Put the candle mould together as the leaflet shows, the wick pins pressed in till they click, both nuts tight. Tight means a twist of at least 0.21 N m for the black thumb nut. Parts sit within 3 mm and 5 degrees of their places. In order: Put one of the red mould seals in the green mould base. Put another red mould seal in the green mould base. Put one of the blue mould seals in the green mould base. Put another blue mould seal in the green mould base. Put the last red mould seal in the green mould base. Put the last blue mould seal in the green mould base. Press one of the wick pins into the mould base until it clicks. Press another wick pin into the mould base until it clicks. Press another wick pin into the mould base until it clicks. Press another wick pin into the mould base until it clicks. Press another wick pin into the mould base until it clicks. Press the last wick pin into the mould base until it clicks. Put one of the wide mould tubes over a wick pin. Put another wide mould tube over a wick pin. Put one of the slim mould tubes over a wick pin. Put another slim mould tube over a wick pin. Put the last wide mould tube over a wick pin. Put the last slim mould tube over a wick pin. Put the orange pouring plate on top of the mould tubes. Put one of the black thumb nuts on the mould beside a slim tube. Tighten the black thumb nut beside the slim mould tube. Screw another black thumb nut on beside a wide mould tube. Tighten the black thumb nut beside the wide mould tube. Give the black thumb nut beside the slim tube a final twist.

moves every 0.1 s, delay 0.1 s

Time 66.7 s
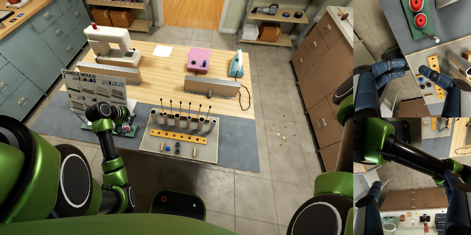C559 R594546266500600499518501598126t500425646i512574647m488574647e616571307 L438684344503600495557502582024t500521630i512480631m488480631e448657255 E510559

L570529482500498499500
L566536481500499499500
L563542480
L558544480
L553544481
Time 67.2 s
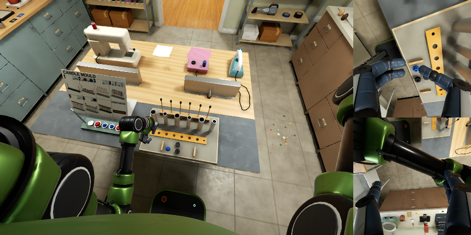C559 R594546267500600499518501598126t500425646i512574647m488574647e616571307 L468698336504600494555503584024t500521630i512480631m488480631e447656241 E510559

L546540484
L539536486
L530529489
L521522491
L512513494
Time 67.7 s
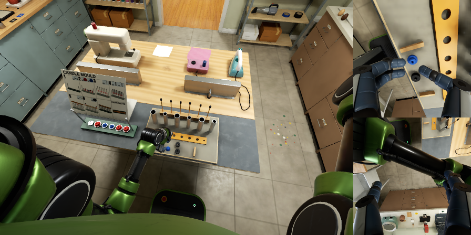C559 R594546267500600499518501598126t500425646i512574647m488574647e616571307 L486714330504600495555502584024t500521630i512480631m488480631e442656238 E510559

L505506497
hold
hold
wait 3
L498500500
hold
